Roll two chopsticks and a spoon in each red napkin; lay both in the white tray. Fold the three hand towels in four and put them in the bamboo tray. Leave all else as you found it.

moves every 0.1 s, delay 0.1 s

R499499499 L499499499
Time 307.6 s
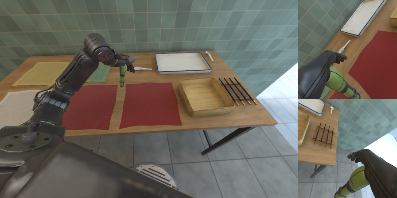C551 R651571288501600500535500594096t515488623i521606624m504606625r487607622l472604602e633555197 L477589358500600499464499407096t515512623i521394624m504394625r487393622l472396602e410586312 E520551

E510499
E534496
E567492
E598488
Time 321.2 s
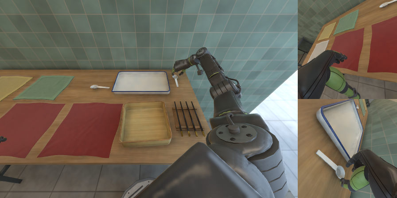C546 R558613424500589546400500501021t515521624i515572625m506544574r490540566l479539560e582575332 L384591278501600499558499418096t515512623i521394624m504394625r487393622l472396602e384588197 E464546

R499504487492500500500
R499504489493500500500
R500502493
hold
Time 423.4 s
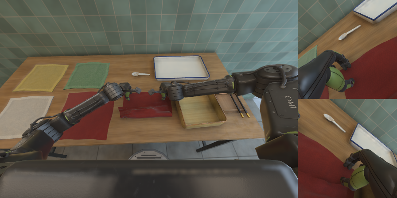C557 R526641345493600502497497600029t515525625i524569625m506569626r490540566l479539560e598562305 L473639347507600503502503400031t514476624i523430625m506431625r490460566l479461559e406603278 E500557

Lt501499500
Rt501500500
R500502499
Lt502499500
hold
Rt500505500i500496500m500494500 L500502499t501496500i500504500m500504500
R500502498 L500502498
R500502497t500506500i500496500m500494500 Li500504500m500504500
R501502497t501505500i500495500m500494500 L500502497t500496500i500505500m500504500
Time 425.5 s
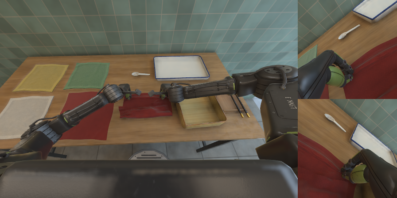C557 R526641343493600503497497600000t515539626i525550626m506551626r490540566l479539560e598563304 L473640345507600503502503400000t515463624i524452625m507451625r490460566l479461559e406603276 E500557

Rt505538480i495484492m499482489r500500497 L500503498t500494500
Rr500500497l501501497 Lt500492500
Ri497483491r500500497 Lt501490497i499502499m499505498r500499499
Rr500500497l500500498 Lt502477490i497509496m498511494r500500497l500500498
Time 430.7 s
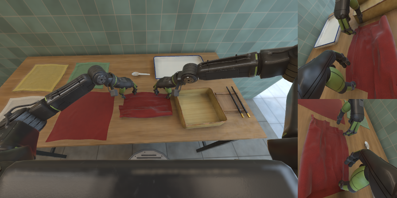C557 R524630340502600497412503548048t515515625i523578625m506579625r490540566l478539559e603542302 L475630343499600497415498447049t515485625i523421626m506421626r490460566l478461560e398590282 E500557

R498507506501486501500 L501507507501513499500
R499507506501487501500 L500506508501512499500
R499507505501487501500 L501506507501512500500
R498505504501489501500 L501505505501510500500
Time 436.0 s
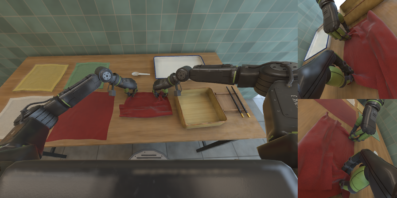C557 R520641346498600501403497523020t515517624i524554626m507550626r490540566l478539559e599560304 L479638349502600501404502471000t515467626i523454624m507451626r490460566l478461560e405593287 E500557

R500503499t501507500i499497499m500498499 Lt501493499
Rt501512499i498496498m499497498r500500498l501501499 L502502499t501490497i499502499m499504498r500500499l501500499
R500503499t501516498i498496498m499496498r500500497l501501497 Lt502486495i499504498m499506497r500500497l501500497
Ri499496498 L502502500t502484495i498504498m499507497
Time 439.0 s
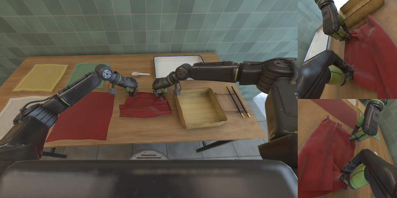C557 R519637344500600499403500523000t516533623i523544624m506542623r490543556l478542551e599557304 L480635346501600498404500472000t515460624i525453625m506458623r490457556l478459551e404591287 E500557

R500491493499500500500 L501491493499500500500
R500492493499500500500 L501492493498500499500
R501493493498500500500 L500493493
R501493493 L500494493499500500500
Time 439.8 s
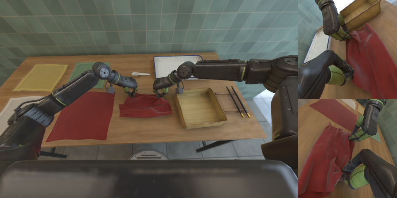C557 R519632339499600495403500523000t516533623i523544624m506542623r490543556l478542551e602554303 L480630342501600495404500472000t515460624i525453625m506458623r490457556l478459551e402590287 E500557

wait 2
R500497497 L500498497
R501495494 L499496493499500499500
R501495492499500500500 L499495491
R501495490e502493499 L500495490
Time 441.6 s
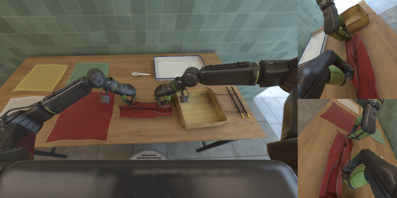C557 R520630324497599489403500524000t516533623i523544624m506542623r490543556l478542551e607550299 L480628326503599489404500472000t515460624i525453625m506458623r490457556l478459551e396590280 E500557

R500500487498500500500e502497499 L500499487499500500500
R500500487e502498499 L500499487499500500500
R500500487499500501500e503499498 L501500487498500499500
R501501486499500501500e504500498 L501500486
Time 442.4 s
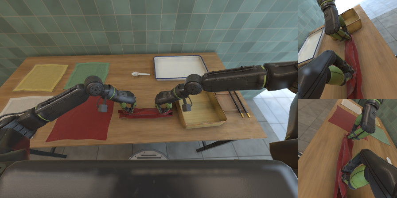C557 R520630313496599485403500524000t516533623i523544624m506542623r490543556l478542551e610549297 L480628315505599485404500472000t515460624i525453625m506458623r490457556l478459551e392590275 E500557

R500501488498500500500 L501501488498500500500
R500501488 L500501488
R501501489499500501500 L500501488499500499500
R501501489499500501500 L501501488499500499500
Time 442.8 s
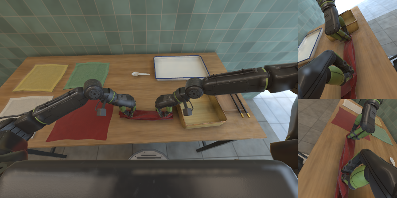C557 R521631308496598483403500524000t516533623i523544624m506542623r490543556l478542551e611549296 L480629309506598483404501472000t515460624i525453625m506458623r490457556l478459551e390590272 E500557

R501501489499500500500 L501501489498500500500
R500502490499500500500 L500501490
R500502491498500500500 L500501491499500499500
R500501491 L500501491499500499500
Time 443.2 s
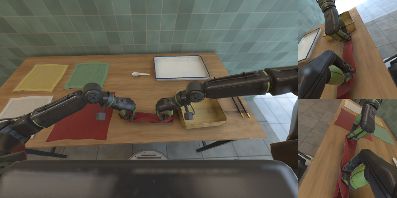C557 R521632304495598481403500524000t516533623i523544624m506542623r490543556l478542551e611550296 L480630305506598481404500472000t515460624i525453625m506458623r490457556l478459551e389590271 E500557

R500500493 L500500493
hold
hold
hold
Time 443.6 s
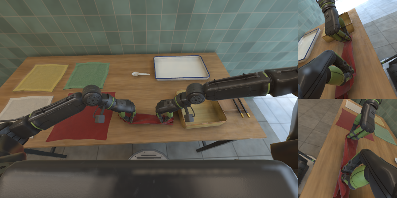C557 R521632302496598480403501524000t516533623i523544624m506542623r490543556l478542551e612550296 L480630303506598480404501472000t515460624i525453625m506458623r490457556l478459551e389590270 E500557

hold
hold
L501499500
R500498502 L501498502
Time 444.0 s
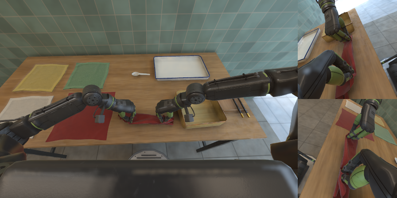C557 R521632302496598480403501524000t516533623i523544624m506542623r490543556l478542551e612550296 L480630304507598480404501472000t515460624i525453625m506458623r490457556l478459551e389590270 E500557

R500496505 L500496505
R500494507501500500500 L500494507501500501500
R500494507 L500494508502500501500
R500494507501499500500 L500494508
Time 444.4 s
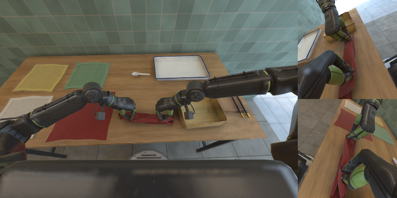C557 R521630305496598481403500524000t516533623i523544624m506542623r490543556l478542551e611549296 L480628307506598481404500472000t515460624i525453625m506458623r490457556l478459551e390590272 E500557

R500493508502499500500 L500493509501500500500
R500493509502500500500 L500493509502500501500
R500493509 L500494509
R500493509502500500500 L500494510502499501500
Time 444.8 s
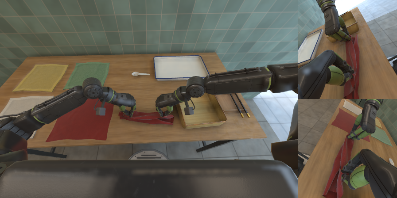C557 R521628309496598483403500523000t516533623i523544624m506542623r490543556l478542551e611548296 L480626311505598483404500472000t515460624i525453625m506458623r490457556l478459551e390589274 E500557

R500494510 L500493511
R499494510502500500500e496495503 L500494511502500500500
R499494511502500500500 L500494511503500500500
R500494511502500499500 L500494511503500501500
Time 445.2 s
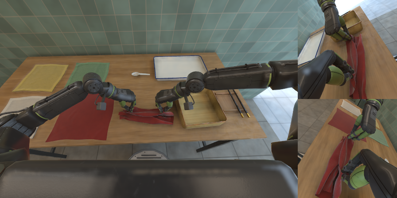C557 R520626314496599486403499523000t516533623i523544624m506542623r490543556l478542551e611547296 L480624316504599486404500471000t515460624i525453625m506458623r490457556l478459551e392589276 E500557

R500494511502500499500 L500494511502500501500
R499494511503500500500 L500494511502500501500
R499494511503500500500 L499495511502500501500
R500493510502500499500 L499494510502500501500
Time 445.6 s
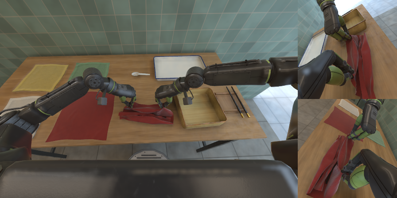C557 R520624320497599489403499523000t516533623i523544624m506542623r490543556l478542551e610546297 L480622321503599489404500471000t515460624i525453625m506458623r490457556l478459551e393588279 E500557

R500493509502500499500 L500493509502500500500
R499492508502500500500 L500492508502500500500
R499491507502500500500 L500492507502500501500
R500490506 L500491506
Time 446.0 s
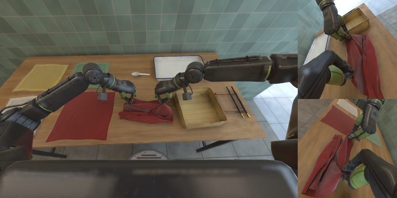C557 R520621324498600492403500523000t516533623i523544624m506542623r490543556l478542551e609544298 L480619326502600492404500471000t515460624i525453625m506458623r490457556l478459551e395587282 E500557

R500490505501500500500 L500490506501500500500
R500490505501500500500 L500490505502500500500
R500490504501500500500 L500490504
R500490503501500499500 L500490503
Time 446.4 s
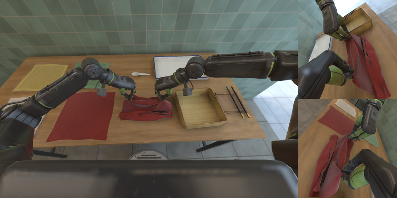C557 R520617327498600494403499523000t516533623i523544624m506542623r490543556l478542551e609543297 L480615329502600494404500471000t515460624i525453625m506458623r490457556l478459551e396585284 E500557

R500491502501500499500 L500491503501500500500
R500494501 L500494501
hold
hold
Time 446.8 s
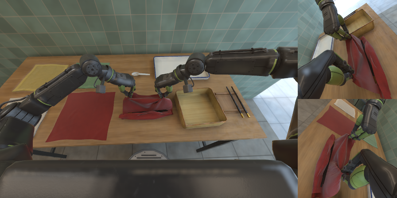C557 R520614328499600494403500523000t516533623i523544624m506542623r490543556l478542551e609542297 L480612330502600495404500471000t515460624i525453625m506458623r490457556l478459551e396584285 E500557

L500499499
hold
hold
hold
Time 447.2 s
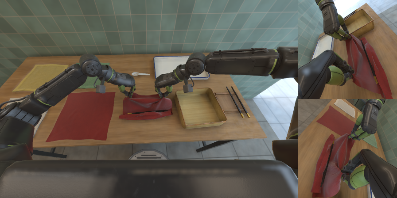C557 R520614328499600494403500523000t516533623i523544624m506542623r490543556l478542551e609542297 L480612330502600495404500471000t515460624i525453625m506458623r490457556l478459551e396584285 E500557

R500497495e501497499 L501497496
R500496492e502495498 L501496492499500500500
R500496490e502496498 L500496490
R500496490e502496498 L500496490
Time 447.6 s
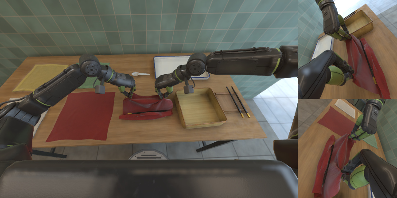C557 R520613326499600494403500523000t516533623i523544624m506542623r490543556l478542551e609540297 L480611327502600494404500471000t515460624i525453625m506458623r490457556l478459551e395584284 E500557

R500496490499501500500e502497498 L500496490499500500500
R500497490e502498498 L500496489
R501498489499500500500e503497497 L501497489499500500500
R501498489499500501500 L501497489499500499500e496497498
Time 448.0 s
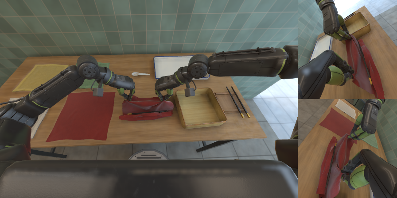C557 R520612322498600493403500524000t516533623i523544624m506542623r490543556l478542551e610539296 L480610323502600493404500471000t515460624i525453625m506458623r490457556l478459551e394583283 E500557

R500498488 L500497488498500499500
R500498488499500500500 L500498488
R501500487498500500500 L501500487498500500500
R501500487498500500500 L501500487
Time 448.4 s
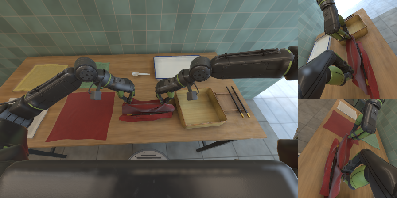C557 R520612317498600492403500524000t516533623i523544624m506542623r490543556l478542551e611538295 L480610319502600491404500471000t515460624i525453625m506458623r490457556l478459551e392582282 E500557

R501501487498500501500 L500501487498501499500
R501502487498500501500 L500502487497500499500
R500503487497500500500 L501502487
R500503487497500500500 L501502487498500499500
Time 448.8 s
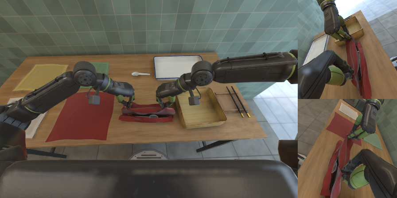C557 R520613312497599488403500524000t516533623i523544624m506542623r490543556l478542551e613539293 L480611313503599488404500471000t515460624i525453625m506458623r490457556l478459551e391583280 E500557

R501503487 L500503487498500499500
R501504488498500501500 L500504488498500499500
R500505488498500501500 L500504488497500499500
R501505488498500501500 L501505488
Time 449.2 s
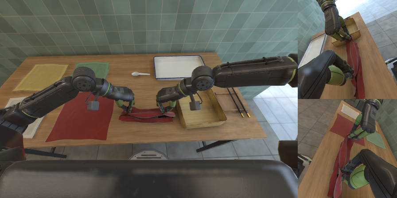C557 R520615306496599485403500524000t516533623i523544624m506542623r490543556l478542551e614540293 L480612308505599485404500471000t515460624i525453625m506458623r490457556l478459551e389583277 E500557

R501506489497500500500 L501507489498500500500
R500508489497500500500 L500507489498500499500
R500509490498500501500e500502501 L500508489497500499500
R501509490498500501500 L500509490
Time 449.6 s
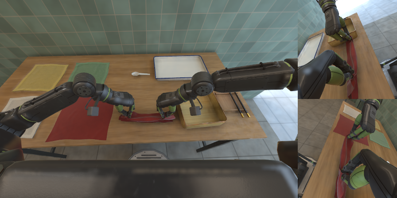C557 R521618302495598481403500524000t516533623i523544624m506542623r490543556l478542551e614542292 L480616303506598481404500471000t515460624i525453625m506458623r490457556l478459551e388584274 E500557

R501509491 L501509491498500500500
R500510491498500500500 L501510491498500499500
R500510492 L500510492
R500510493499500501500 L500510493499500500500
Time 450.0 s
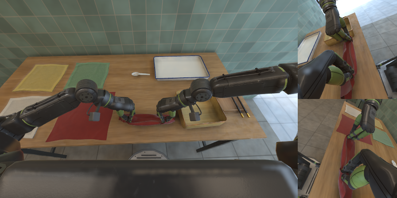C557 R521623298495597478403500524000t516533623i523544624m506542623r490543556l478542551e614544293 L481621300506597478404500471000t515460624i525453625m506458623r490457556l478459551e387586272 E500557

R500510493499500501500 L500509494
R501510495499500500500 L500510494499500499500
R501510495499500500500 L500510494498500499500
R500510495499500500500 L500510494
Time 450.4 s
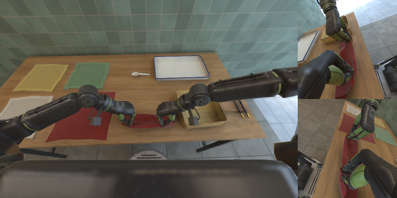C557 R521627296494597476403500524000t516533623i523544624m506542623r490543556l478542551e614548293 L480625297507597476404500471000t515460624i525453625m506458623r490457556l478459551e387587269 E500557

R500510495 L501510495
R500510495 L500510496
R500510496 L500509496
R500509497 L500509497
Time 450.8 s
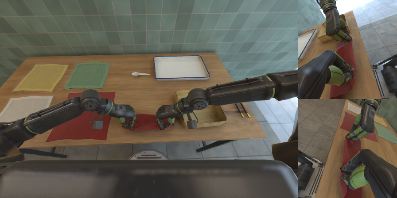C557 R521632294494597475403500524000t516533623i523544624m506542623r490543556l478542551e613551294 L481630295507597475404500471000t515460624i525453625m506458623r490457556l478459551e387589267 E500557

R501509497 L500509497
R501509497 L500508497
R500508498 L500508498
R500507498 L501507498
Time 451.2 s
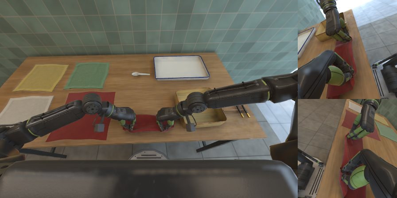C557 R521637293494597475403500524000t516533623i523544624m506542623r490543556l478542551e613554294 L480634295507597475404500471000t515460624i525453625m506458623r490457556l478459551e387590266 E500557

L501504498
hold
R500499499
hold
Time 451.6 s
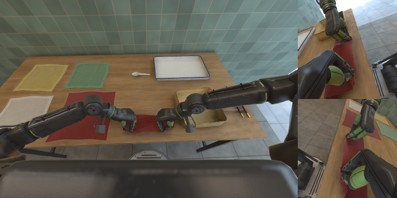C557 R521638293494597475403500524000t516533623i523544624m506542623r490543556l478542551e613555294 L481636294507597475404500471000t515460624i525453625m506458623r490457556l478459551e387591265 E500557

R500500499t503529488i495487493m498490492 Lt505466482i493515492
Rt502518493i498497498m500500497r500499502l500499501 Lt503479490i497505497m500500497r500501502l501500501
R501501499501499500500t500498500i503519504m501520502r500499504l501498505 L499500499501501500500t501505499i500487502m501481503r500502505l501501503
R501502499502499500500t499482502i502528502m501531503r500497507l501499506 L499501498502501501500t500525501i500472501m501465504r500504507l501502507
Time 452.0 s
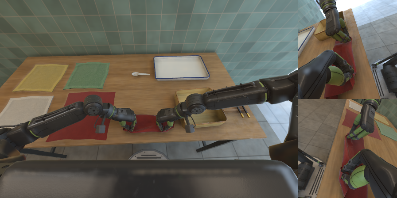C557 R521638293494597476403500524000t516535622i523547624m506545623r490542557l478541551e613555294 L481636294507597475404500471000t515459624i525451625m506455623r490457557l478459551e387591265 E500557

R501501499502500500500t498476502i502530500m500534502r500498507l501498507 L499501498502500501500t499530501i499474500m501474502r500502507l500501505
R502500498502500500500t499483501i499519498m499520500r500499505 L499500498502500500500t499521501i499480499m499482500
R502500498i499508499m499507500 L499500498502500500500i499492499r500500502l500500502
R502500498501500500500r500500502 L498500498502500501500t500501500r500500502
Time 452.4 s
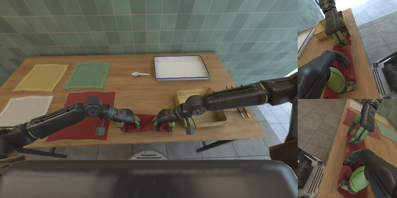C557 R522639293494597478403500523049t515515624i524578625m506579625r490540565l479539559e613556294 L480637294507597478404500472048t515486625i524422626m506423626r490460565l478460557e386590264 E500557

R502500499502500500500r500500501 L497500498
R503500498502500499500 L497500498501500501500l500500501
R504500498502500499500 L497499497502500500500
R504499498 L497499497502500500500
